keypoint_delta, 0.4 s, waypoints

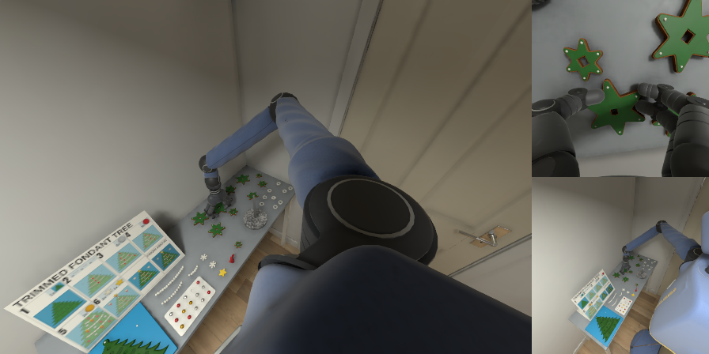R -272 883 644, -1 100 -1, -74 -1 -67, 49, tips 0 -36 162, 15 35 163, -15 36 164. Base. Head -55 43. Camera 896, 0 68 73, 100 0 0

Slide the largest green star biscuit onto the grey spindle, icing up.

R500491500488500489511501510t500504498i500497499m500496498 B500500500
